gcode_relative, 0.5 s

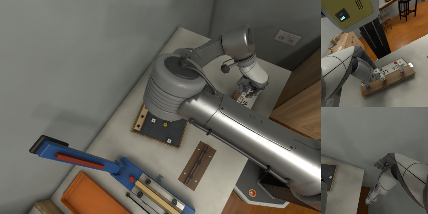R 623 -41 461, 0 0 -100, 100 0 0, 104, tips 9 -10 133, 25 112 135, 7 113 135, -11 113 131. L 383 70 138, -4 13 -99, 94 33 0, 4, tips 16 -35 134, 17 -63 136, 7 -48 70, -11 -45 62. Camera 331 442 778, 34 -12 -93, -63 -77 -13

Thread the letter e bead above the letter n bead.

T1 G91 G1 X0.0 Y-0.1 Z0.0
T2 G91 G1 X0.3 Y0.1 Z-29.7 A0.0 B0.0 C0.0 S7.6
T2 M100 (thumb) -1.2 7.3 1.4
T2 M100 (index) -0.6 -7.1 1.6
